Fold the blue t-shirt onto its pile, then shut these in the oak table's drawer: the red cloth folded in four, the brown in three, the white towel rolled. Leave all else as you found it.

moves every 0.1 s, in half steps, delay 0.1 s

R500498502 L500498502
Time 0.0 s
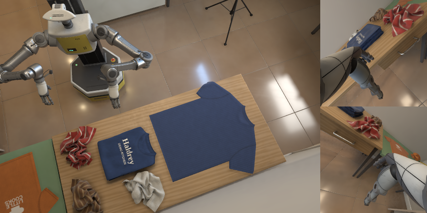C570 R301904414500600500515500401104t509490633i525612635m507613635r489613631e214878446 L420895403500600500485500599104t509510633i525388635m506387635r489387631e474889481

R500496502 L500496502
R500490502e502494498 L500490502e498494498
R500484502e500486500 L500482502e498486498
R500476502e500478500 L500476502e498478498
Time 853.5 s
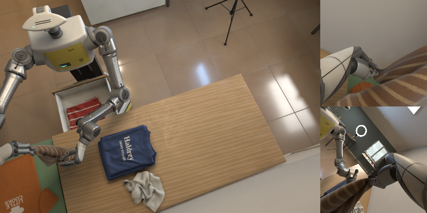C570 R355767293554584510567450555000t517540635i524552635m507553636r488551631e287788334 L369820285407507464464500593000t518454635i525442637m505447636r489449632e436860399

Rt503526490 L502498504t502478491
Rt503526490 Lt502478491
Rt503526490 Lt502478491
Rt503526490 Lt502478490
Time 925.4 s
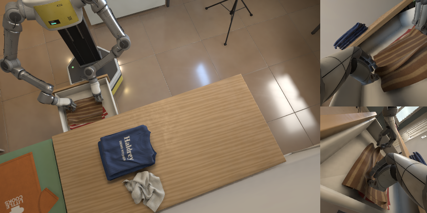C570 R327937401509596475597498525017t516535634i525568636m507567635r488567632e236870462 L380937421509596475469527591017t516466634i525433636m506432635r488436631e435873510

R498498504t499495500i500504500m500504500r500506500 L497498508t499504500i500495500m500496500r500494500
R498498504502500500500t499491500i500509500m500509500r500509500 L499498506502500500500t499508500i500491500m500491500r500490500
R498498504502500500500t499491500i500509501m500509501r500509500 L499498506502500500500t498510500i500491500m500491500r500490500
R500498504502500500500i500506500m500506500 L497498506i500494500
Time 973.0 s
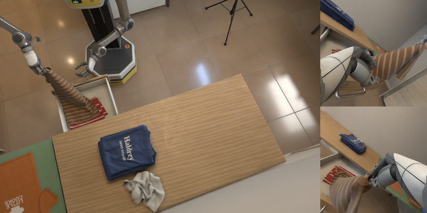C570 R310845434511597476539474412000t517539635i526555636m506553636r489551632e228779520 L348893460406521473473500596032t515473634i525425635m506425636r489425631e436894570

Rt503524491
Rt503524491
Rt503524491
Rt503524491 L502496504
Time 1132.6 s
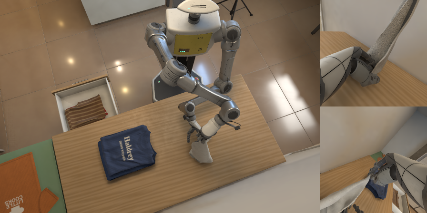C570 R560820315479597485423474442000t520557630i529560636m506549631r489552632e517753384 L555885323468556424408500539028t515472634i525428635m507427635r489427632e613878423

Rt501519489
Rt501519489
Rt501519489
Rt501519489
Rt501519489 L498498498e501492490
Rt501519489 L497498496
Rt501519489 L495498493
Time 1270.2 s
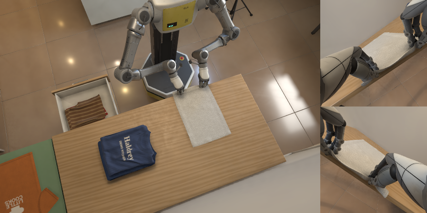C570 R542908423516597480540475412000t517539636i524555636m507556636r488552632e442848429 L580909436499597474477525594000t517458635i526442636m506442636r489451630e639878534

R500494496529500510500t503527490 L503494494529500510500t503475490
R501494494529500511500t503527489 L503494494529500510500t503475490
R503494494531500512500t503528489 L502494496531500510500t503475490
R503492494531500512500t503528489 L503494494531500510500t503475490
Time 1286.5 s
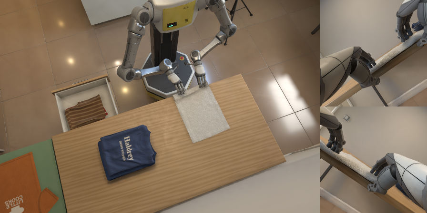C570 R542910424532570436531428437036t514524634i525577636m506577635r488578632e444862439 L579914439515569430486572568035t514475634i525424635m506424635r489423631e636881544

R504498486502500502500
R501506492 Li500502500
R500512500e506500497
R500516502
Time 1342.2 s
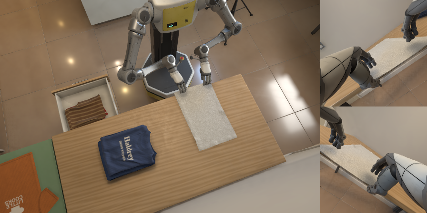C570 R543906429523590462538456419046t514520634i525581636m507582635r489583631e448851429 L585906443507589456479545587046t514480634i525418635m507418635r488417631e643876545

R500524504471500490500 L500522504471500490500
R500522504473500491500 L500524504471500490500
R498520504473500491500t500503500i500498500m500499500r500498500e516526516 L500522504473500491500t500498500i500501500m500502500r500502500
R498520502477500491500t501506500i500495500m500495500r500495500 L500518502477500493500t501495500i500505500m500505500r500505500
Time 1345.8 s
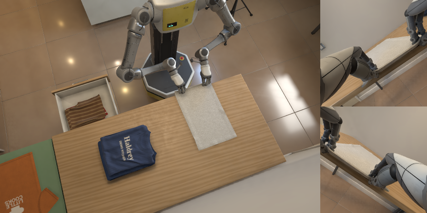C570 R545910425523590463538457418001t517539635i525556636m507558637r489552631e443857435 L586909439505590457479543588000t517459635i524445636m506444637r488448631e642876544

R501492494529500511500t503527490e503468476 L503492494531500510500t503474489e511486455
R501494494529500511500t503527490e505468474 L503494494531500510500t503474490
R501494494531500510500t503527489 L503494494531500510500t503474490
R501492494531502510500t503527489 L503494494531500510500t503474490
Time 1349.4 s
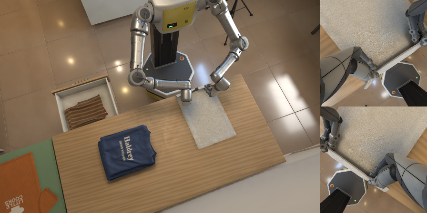C570 R548908417483565574530575441000t517539636i525555636m507556635r489553631e464827413 L590908431467565568487425565000t517458635i525445636m506445636r488447631e643857494

R498496504473500491500i500507499m499506500 L500496504475500491500t500503499i500489500m500492500r500493500
R500496502473500491500t500498499i500506499e479498504 L500496502475500491500t499504500i500493498m500494500
R500496504475500491500i500503500 L498496502473500493500t500502500i500499499
R500496504475500491500i500499500m501500500 L498498504473500493500i500502500m500499501
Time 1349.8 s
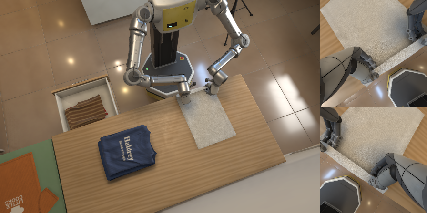C570 R548907416488580559535559427008t517539634i525563635m506563635r489563631e458826414 L590907430473580554482441579009t517461634i525435636m506437635r488438631e646858500

R500498504475500491500t500498500i500500501m501501500r500502500 L500496504475500491500t500501501i500501501r500498500
R500498504477500491500 L500496502477500491500t500501500
R500498502479500491500i500501500 L498498500479500493500
R500498502479500491500 L498500502479500493500
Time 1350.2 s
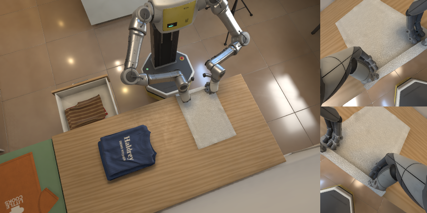C570 R548907416494590543538542417011t516537634i525564636m507564635r489564631e454828416 L590907430478590537478459588011t516463635i525436636m506436636r488436631e648861506

R500498502479500491500 L500498502479500493500
R500500502479500491500 L500498502479500493500
R500500502479500493500t499497500i500503500m500503500r500504500 L500500502479500493500t499504501i500497500m500496500r500496500
R500500502483500494500 L500500500483500494500
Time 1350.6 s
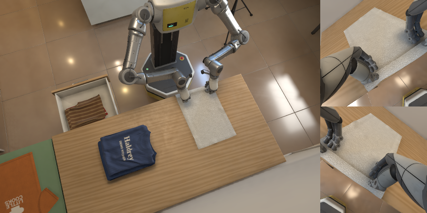C570 R548907415500596527540525412011t516537634i525564635m507565635r489565631e450833418 L590907429483596522477475594011t516463634i525436636m506436636r488435631e648863512

R500500500485500494500i500503500r500503500e495512505 L500500500485498494500t499503500i500497500
R500500498485500494500 L500500498485500494500
R500500500485500494500 L500500500485500494500
R500500502485500494500 L500500500485500494500
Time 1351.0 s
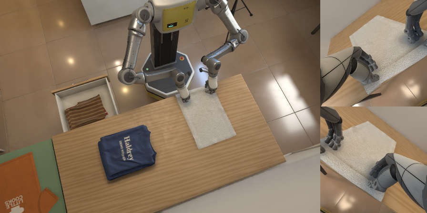C570 R549908414504599515541512410017t516534634i525567635m507568636r489569631e449836420 L591908428488599509476488596018t516466634i525433636m506432636r488431631e648866516

R500500500485500494500t499496500i500503500m500504500r500503500 L500500500485500494500t500503500i500497500m500498500r500498500
R500502500485500494500t499495500i500505500m500505500r500505500 L500502500484500496500t499505500i500495500m500495500r500495500
R500500498486500496500t499495500 L498502500486500496500e498504514
R500500500486500496500 L500500500486500496500i500497500
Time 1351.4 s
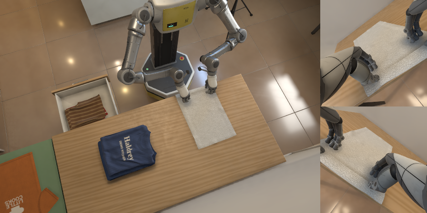C570 R549908413509600503541499409023t515531634i525570635m507571635r489571631e447841423 L591908427492600498475500597022t515469634i525430636m506430636r488429631e647868520

R500502500487500494500 L502500500486500496500
R500502500487500494500 L500502500487500494500
R500500500490500497500 L498500500491500495500
L498500500494500499500
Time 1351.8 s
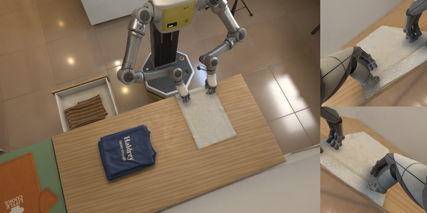C570 R549908412512599493541489409028t515528634i525573635m507573636r489573631e447844425 L591908426495599488476511596028t515472634i525427636m506427636r488426632e646870523

hold
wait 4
R500498500
hold
Rt500501501
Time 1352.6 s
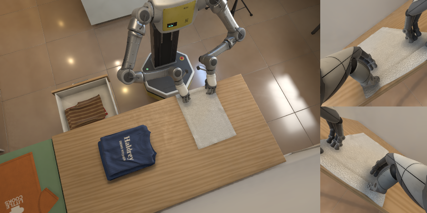C570 R549908412512599492541487410028t515528634i525573635m507573636r489573631e447844425 L591908426496599485476513596028t515472634i525427636m506427636r488426632e646870524

hold
hold
R500502498512500503500e508482487 L502502500514500504500
R500504496525500509500 L502504496525500507500
R503504494529500511500t500500499 L503504494529500510500
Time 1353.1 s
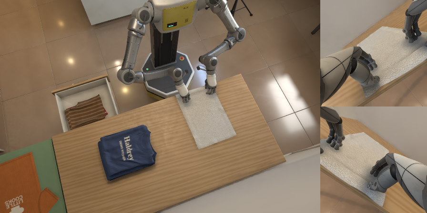C570 R549908412511599495541491409027t515529635i525573635m507573636r489573631e447843424 L591909426494599489475509597028t515471634i525427636m506427636r488426632e646869523

R502502496527500509500 L500504496527500509500t500501500
R500500502517500506500 L498500504517500506500
R495498509t500499500 L497500512
R494498513m499501500 L496500514m500499500
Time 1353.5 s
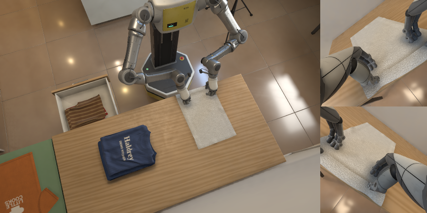C570 R550909411505599514541511409027t515529634i525573635m507572635r489573631e450837420 L591909426488599508475490596028t515471634i525427636m506427635r488426632e647866516

R494500513 L496502514
R497500512 L495502511
R497498510 L495500511
R497492508498500498500 L497494510498500500500e506496501
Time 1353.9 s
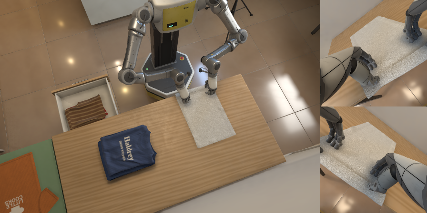C570 R549909414504599514541511409028t515528634i525573635m506574635r489573631e449838421 L591909428488599508475489596028t515471634i525427636m506427635r488426632e647867517

R497486506496500498500 L499486506496500500500
R500480504494500497500e500490496 L500480504494500497500
R500480504494500499500 L498480504494500497500
R500480504494500499500 L498480504494500497500
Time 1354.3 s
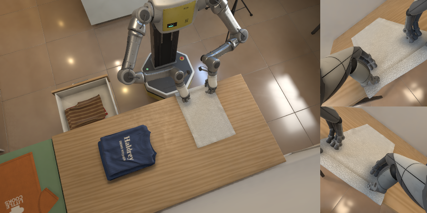C570 R548907415506599511541508409029t515528634i525573635m506573635r489573631e448837421 L590907429489599505475492597029t515472634i525427636m506426635r488426632e648866517

R500482504494500497500t500498500i500502500m501501500r500502500 L500482504492500497500t500502500i500498500m500498500r500498500
R494486513489500495500t499495500i500505500m501505500r500505500 L496488514488500497500t499506500i500495500m500495500r500494500
R491492525483500494500t499493500i500508500m500507500r500508500 L491492525485500494500t499507500i500493500m500493500r500492500
R490496531481500494500t499494500r500506500 L489494529481500494500t499506500
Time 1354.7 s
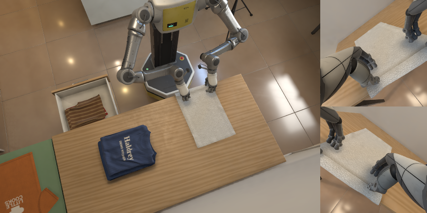C570 R548903416508600505541501409032t515526634i525575635m507575635r489575631e447837421 L590904430491600499475498597033t515474634i525425636m506425635r488424632e648866520

R490496531481500494500 L489496529479500493500i500497500
R490498529481500494500 L490498529479500493500
R490500529479500493500e496526516 L490498529481500494500i500499500
R493504521477500493500t500498500i500501500m500502500r500502500 L491504521479500491500t500502500i500498500m500498500r500499500
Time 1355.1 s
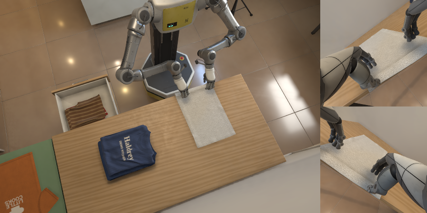C570 R546902421513599491541486410044t514521634i525581635m506580635r489581631e445844426 L588902435496599484475515596044t514479634i525420636m506419635r488418632e647871529

R496512516477500491500 L496510514477500491500
R497514512477500491500i500501500r500501500 L497514512475500491500t500501500m500499500e491512539
R495514511475500491500 L497514512475500491500
R495514511475500491500 L495514511475500491500
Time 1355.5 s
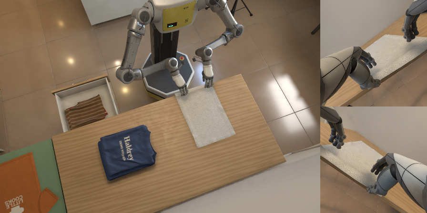C570 R545904424519595473539468414047t513519634i525582635m506582635r489583631e444851430 L587904438503595468477532592047t513481634i525418636m506417635r488417632e645874538

R497514512475500491500 L495514511475500493500
R497514512475500491500e506524517 L497514510475502493500
R497516510475500491500t500501500m500499500 L497516510475500491500i500501500
R497520508475500491500 L499520506473500491500
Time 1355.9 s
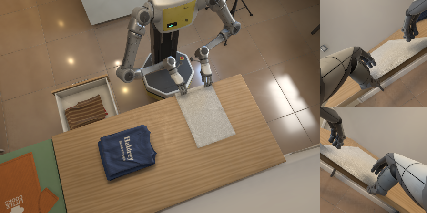C570 R545906425525586456536449422047t513519634i525582635m506582635r489583631e444857435 L587906440508586450480550584047t513481634i525418636m506418635r488417632e642877546

R498522504473500491500 L500524504473500491500e490506517
R500526502473500491500 L500526502473500491500e491506507
R500524502475500491500t500502500i500498500m500498500r500499500 L498524502473502491500t500498500i500502500m500502500r500502500
R500520502481498494500t500501500m500499500r500495500 L500520500479502493500t501495500i500504500m500505500r500505500
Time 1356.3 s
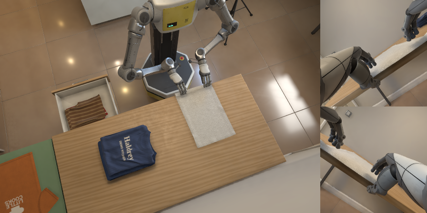C570 R545911425530573439532432434046t514520634i525582635m506582635r489583631e446863439 L587911440515574434484568572046t513481634i525418636m506418635r488417632e639879550

R500514500484498496500t500506499i500496499m500498499 L500516498486500496500t500494500m500502500
R502512498488500497500t500501500i500499500m500499500r500499500 L500512496488500497500t500499500i500502500r500501500
R500510496490500497500t501504500i500496500m500496500r500498500e514506502 L500510498488500497500t500498500i500503500m500503500r500503500
R498506500489500495500t501505500i500494500m500493500r500495500e512506501 L500506502488500497500t501496500i500506500m500507500r500505500
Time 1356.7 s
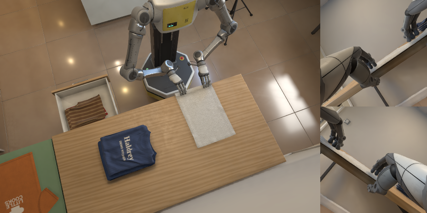C570 R545914425534564431529423443039t514524634i525579635m506580635r489579631e448866442 L587914439517564425487577562038t514476634i525422636m506421635r488422632e637880550

R498500504487500494500t501509500i500490500m500490500r500493500 L500500504486500496500t501492500m500510500
R497498506484500496500t500504500i500498500m500499500 L499498506487500494500t501496500i500507500m500505500r500506500
R497498508484500496500t501511498i499494499m500498499r500495500 L497498508487500494500t501496500i500506499m500506499r500505500
R497498508487500494500t500499500i500498500m500498500r500498500 L497500506487500494500t499500500i500503499m500502499r500505500
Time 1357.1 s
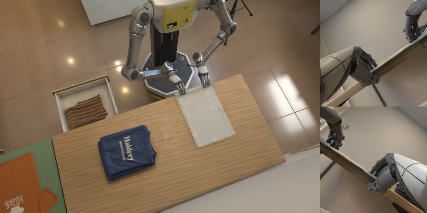C570 R545914425536555425526417452026t515530634i525572636m506572635r489573631e451868443 L587914439519555419490583554027t515470634i525427636m506427636r488427632e636881549

R499498506489500495500t500502500i500495500m500493500r500496500 L497498506486500496500t500494499i499505499m500503499r500506500
R500496502t500500501m500491500r500495500 L500496504494500497500t500500501i500502500m500502500r500502500
R500494500500500500500i500495500m500495500 L500494502502500500500t500497500i500505500m500505500r500504500
R500490500504500502500t500503501i500495500m500495500r500496500 L500492500506500503500t500497500i500505500r500503500
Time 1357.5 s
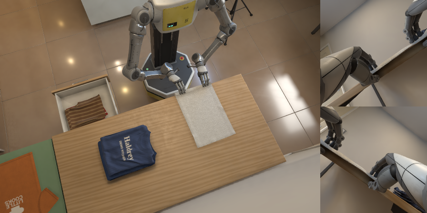C570 R545914425538548420524412459020t516533634i525569635m506568635r489568631e452870444 L587914440521547414493588547021t516467634i525431635m506430635r488433632e635881548

R500492500506500503500t501504500i500495500m500495500r500496500 L500492500t501495500i500505500m500505500r500505500
R500494500506500501500t501504500i500495500m500495500r500495500 L500494500506500501500t501495500i500506500m500505500r500506499
R498496502506500501500t501505500i500494500m500494500r500495500 L500496500506500501500t501496500i500506500m500505500r500506499
R498496502506500503500t501505500i500494500m500494499r500495500 L500496502506500503500t501495500i500507500m500506500r500506500
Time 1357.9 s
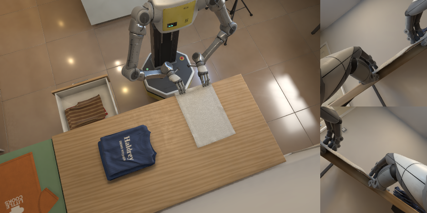C570 R545913425537551422525414455011t516536634i525564636m506563636r489563631e451869444 L587913439520551417492586551013t516464634i525435636m507435636r488437632e636881548

R500496500506500503500t501505500i500493499m500493499r500495500 L500496502506500503500t501495500i500508499m500506499r500505500
R500498500506500503500t501506500i500492499m500492499r500495500 L500496502506500503500t501495500i499509499m500507499r500506500
R500498502506500503500t501505500i500492499r500494500 L500498500506500503500t501494500i499505499m500508499r500507499
R500498502t501508498i499494498m500495498r500494500 Lt501496499i499504498
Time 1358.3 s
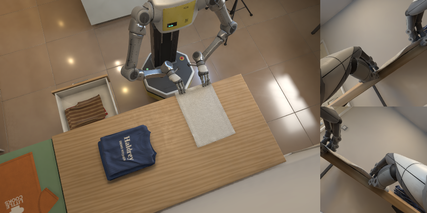C570 R545912425536555425526417452006t516538635i526560637m507560637r489557632e449868443 L587912439519555419490583554006t516462635i526439637m507439636r488443632e637880549

R500500500t502518495i497488496m499491496e505496495 L500500500t501495498i499504498m500504498
R500500500t503527490i496484494m499488494 Lt502485496i498511497m499506497
Rt503528489i496482493 Lt503476493i497515495m499508496
Rt503527489 Lt504471490i496518493m499510495
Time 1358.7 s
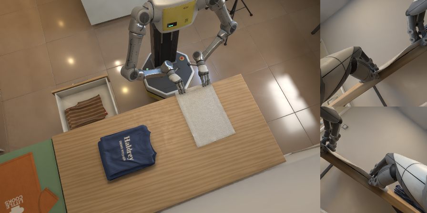C570 R545912425536556425527417450004t517539636i526559637m506559638r489554633e450867442 L587912439519556419490583555005t516463635i525443637m507441637r488446632e637880550

Rt503527489 Lt503476492i496517494m499509496
Rt503527490 Lt502483494i497514495m500508496
R500500500502500500500t503527490i495485494 L500502502502500500500t501489497i498510497m500506498
R500498500512500503500t503528490 L500498500512500503500
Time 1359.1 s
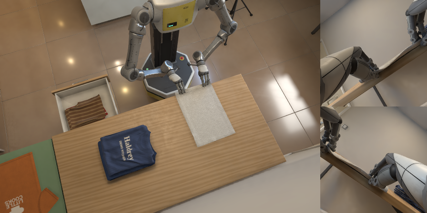C570 R545912425536556425527417450003t517539636i527557636m507559638r489554633e450867442 L587911439519556419490583555002t517460636i526443637m506441637r488446632e637880550

R500494498521500507500t503528490 L500494498521500507500
R500490496525500509500t503527490 L500492498525500509500t502487496m499506497
R500490496525500509500t503527489 L500492498527500509500t502486496i498510497e506496501
R500490498525500509500t503528489r500498499 L500492500527500509500t502484495i497511496e506496497
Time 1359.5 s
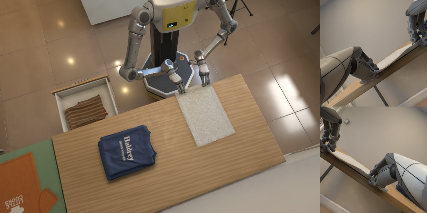C570 R545911425533567434530426440003t517539636i527557637m507559638r489553632e447864440 L587911439516567427486574565003t516462636i526443636m507442637r488447632e637880551

R500490498525500509500t503528489i495484494 L500490500527500509500t502483495m500506497e505498493
R500488498525500509500t503528489e494478481 L500490498525500509500t502482494i497512496e506498487
R500488496527500509500t503527489e496474479 L500490498525500509500t502481494m500507497e506496481
R500490496529500511500t503528489m499488494e496474481 L502490496529498510500t502480493i497513495e507494473
